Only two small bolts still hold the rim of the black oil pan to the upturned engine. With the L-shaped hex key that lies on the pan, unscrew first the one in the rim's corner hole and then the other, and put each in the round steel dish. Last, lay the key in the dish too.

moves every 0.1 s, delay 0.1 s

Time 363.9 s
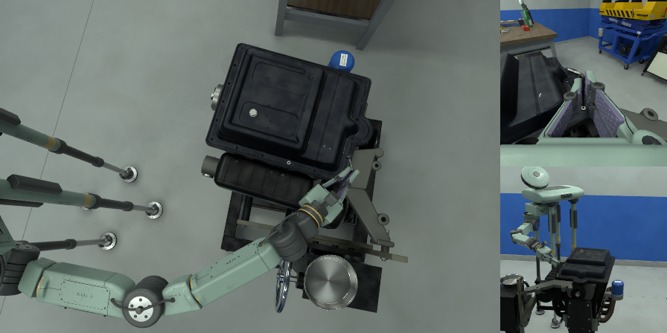C580 R561712284573530561564500423004e436704206

R499500501500513500500
R499501500500511500500e495463505
R499501500500510501500
R499501501500510501500
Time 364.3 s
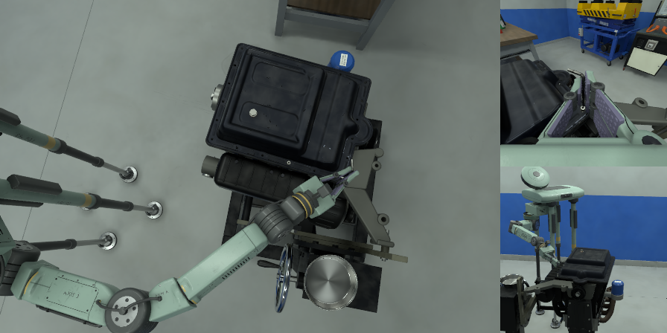C580 R560713284583530548550499413004e433689207

R500500501501510501500
R500499501501511500500
R500499501500511500500e502506504
R500499501500511500500
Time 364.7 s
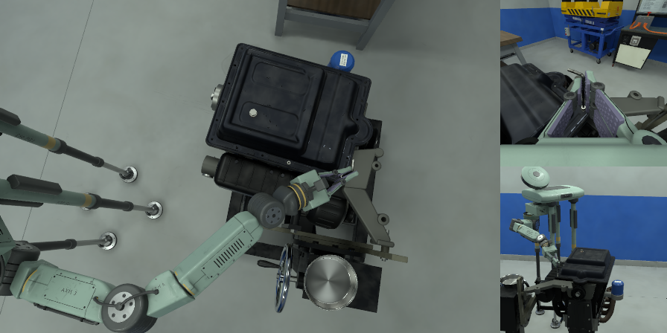C580 R560713284589530535536500407004e434689209

R500500501500510500500
R500500500500510500500e502501510
R500500500500511500500e501495514
R501500502500522500500
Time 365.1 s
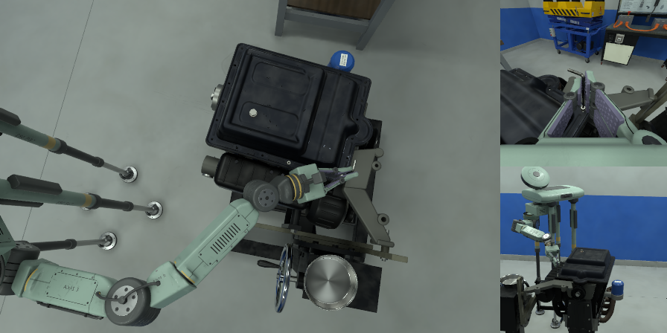C580 R560713284593530521522500402004e434689213

R502499503500537500500
R499501505500537500500
R497501504499526499500
R498502499500513499500
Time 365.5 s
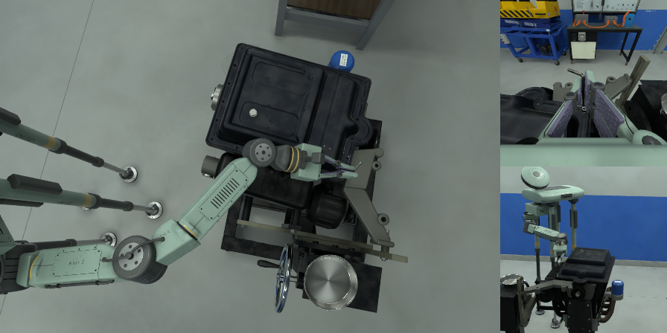C580 R560713286593530478477500403004e436693239

R500502499500505500500
hold
R500500501
hold
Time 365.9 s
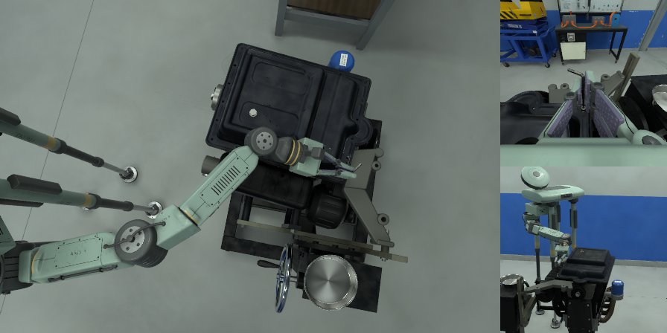C580 R560713285592530474473500404004e436694242

R500501500
R500503500
R500504500
R500505500
R500504500
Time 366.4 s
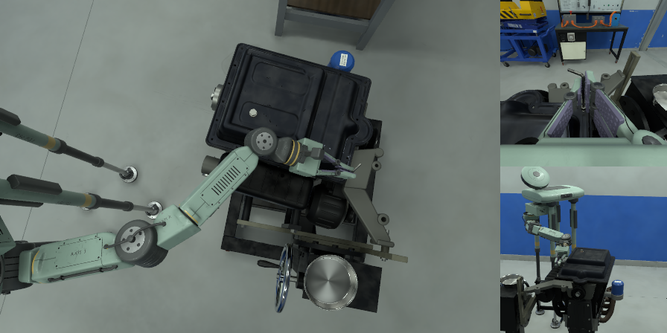C580 R560714286592530474473500404004e436694242

R500504500
R500503500
hold
hold
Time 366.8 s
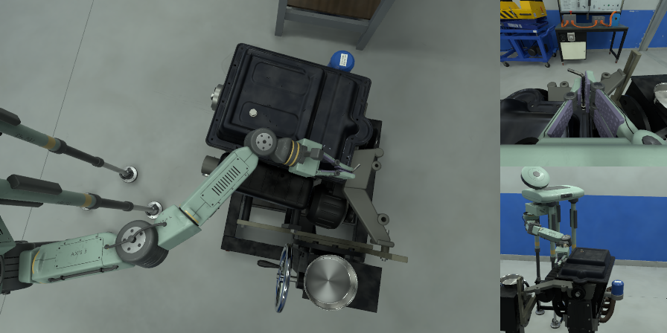C580 R560715286592529474473500404004e436695242

R500500500500495500500
R500499499500489500500
R500499498500480500500
R500499498500474500500e498487443
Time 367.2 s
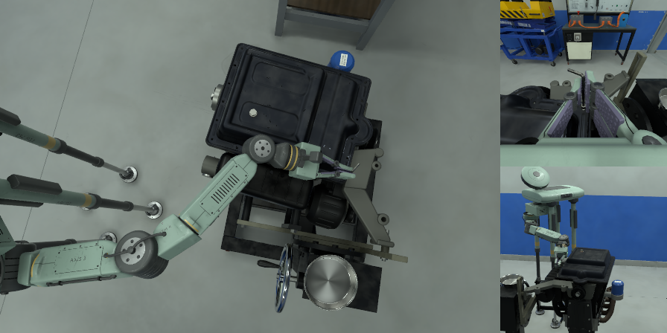C580 R560715285595529488488500401004e437692230

R500499497500469500500
R500500497500468501500
R500499498501473500500
R500500499501480500500e495493482
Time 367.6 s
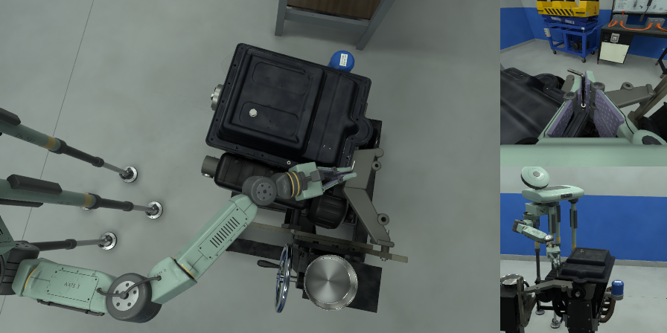C580 R560715284591530528529500404004e434690211

R499501501500482500500
R500502501500484500500e493470511
R501504502500487499500
R501500500500490500500e492466534
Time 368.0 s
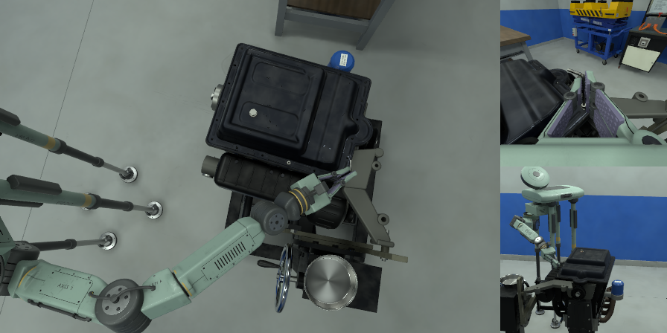C580 R560715284582528549551500414004e431679214

R502498499500492501500
R501498498500492501500e499495513
R500499499500491500500e503507503
R501501499499490500500
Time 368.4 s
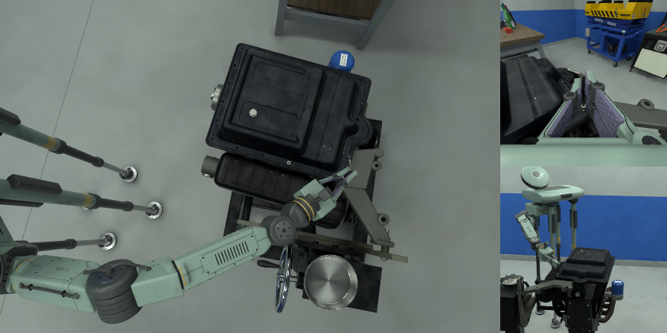C580 R560715283575529559562500421004e431675221

R501501500499489500500
R501499499500488500500
R500497499500492500500
R500493499500498500500
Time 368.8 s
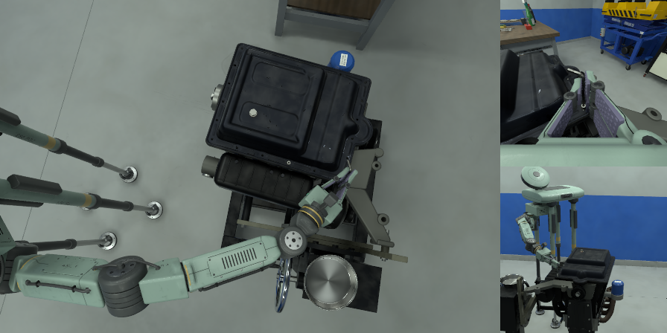C580 R561715283565530570573500432004e433682222

R500492501500510500500
R500495501500520500500
R499500503500527500500
R498502502499530500500e499502481
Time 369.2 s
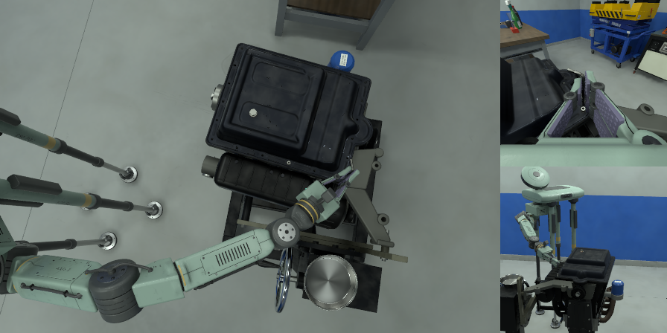C580 R561712284581529552554500416004e430674219

R497501502499530501500
R499498502500532500500
R501499503500538500500
R502499503500543499500
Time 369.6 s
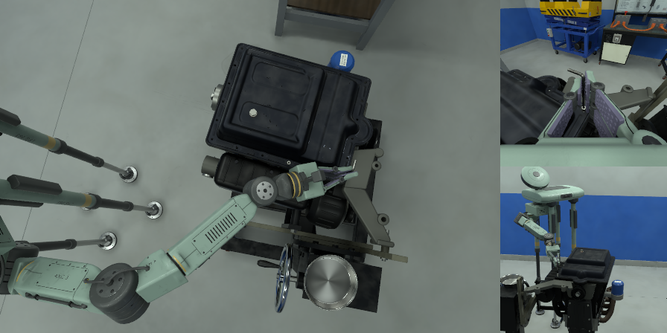C580 R561712285595530508509500400004e433679224

R499501503500535499500
R498503503500522500500
R500501499500510500500
hold
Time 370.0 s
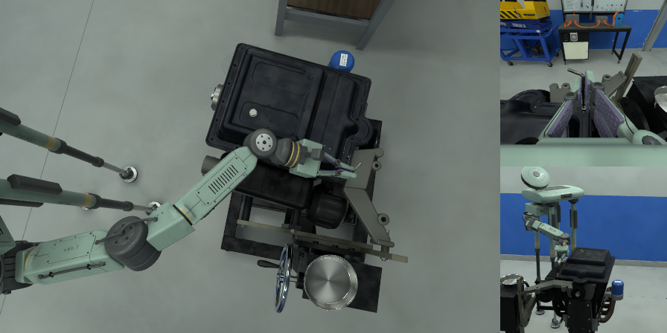C580 R560713286592530475473500404004e434687245

R500500500
hold
hold
R500501500
R500503500
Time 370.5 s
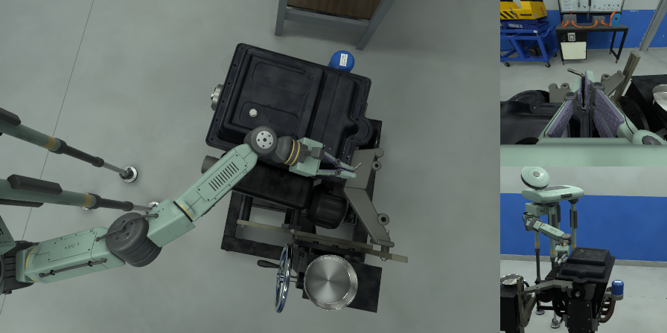C580 R560713286592530474473500404004e434687245

R500504499
R500504499
R500503500
R500503500
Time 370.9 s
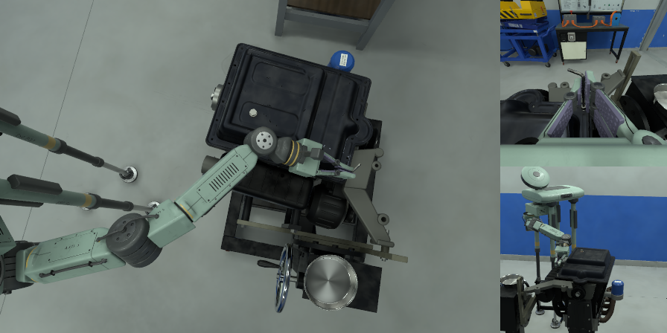C580 R560715285592530474473500404004e434688244

R500502500500496500500
R500501499500491500500
R500500498500483500500e503490458
R500499498500475500500
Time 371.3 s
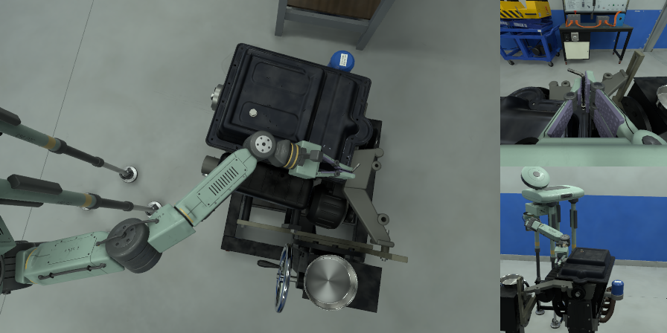C580 R560715285594529483482500402004e434685235

R500499497500470500500
R500499497500467500500
R500500498500468500500e494492463
R500501499500471501500
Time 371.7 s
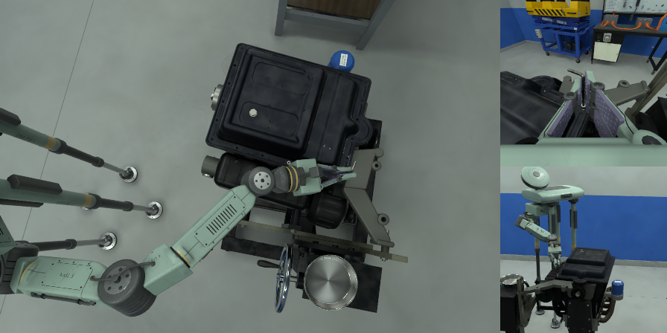C580 R560715284593530524525500403004e432681215

R501501499500474500500
R502499499501476499500e495485519
R501498498501478500500
R501498499499481500500e507512513
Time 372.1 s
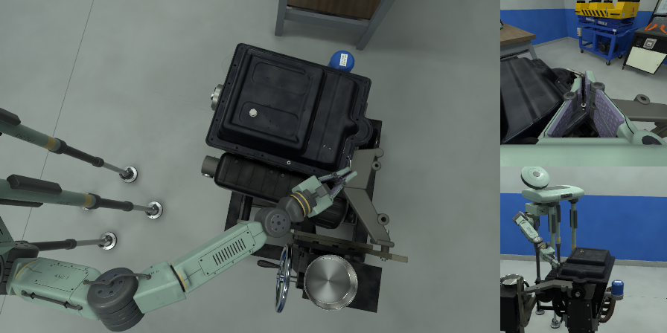C580 R561715284577529556559500419004e431676220

R501499499499484500500
R501498499500490500500
R500493500
R500492501500508500500
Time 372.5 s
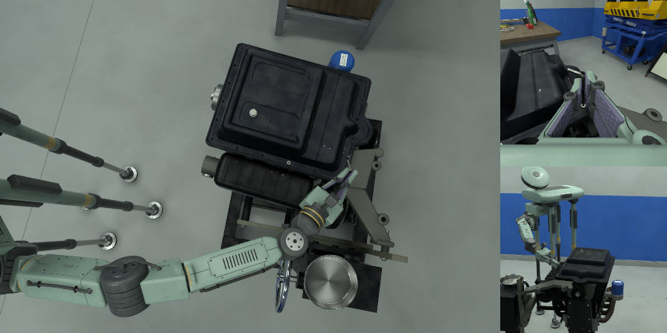C580 R561714283565530570573500432004e433682222

R499495501500519500500
R499499502500526500500
R498501503499530500500e497497483
R498501503499531501500e503510492
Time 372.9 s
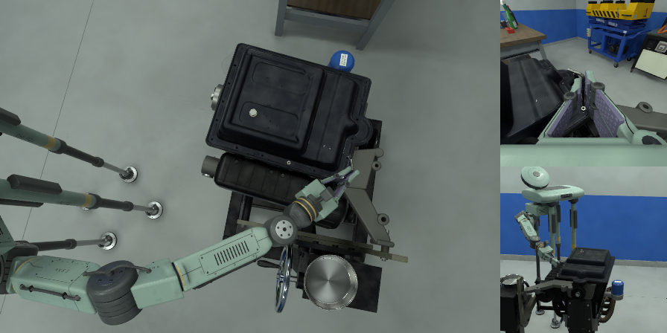C580 R561713284582530549551500414004e430675217

R499498502500532500500e505509514
R501499502500539500500
R502498503500544499500
R499502503500536499500e506529565
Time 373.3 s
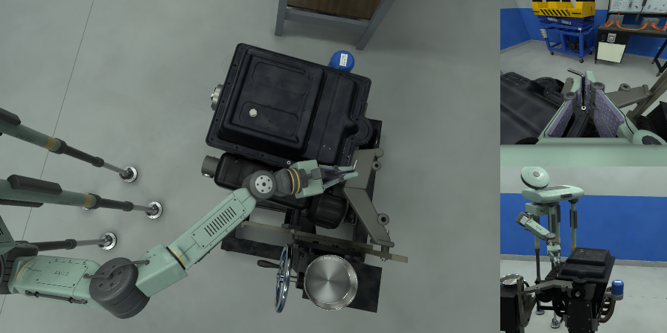C580 R561712285595530502502500400004e433680232

R498503502499523499500
R500502498499510500500
R500500500500503500500
hold
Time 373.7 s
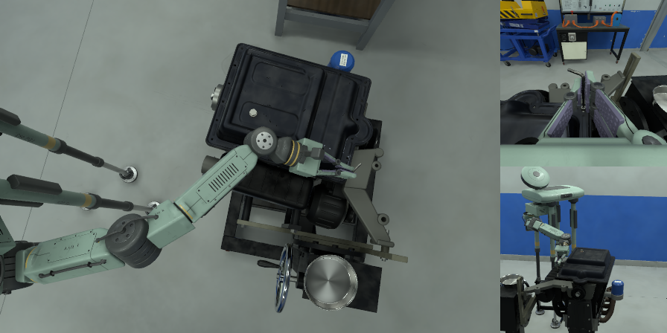C580 R560713285592530474473500404004e434687245

hold
R500500500
hold
R500501500
R500503500
R500504500
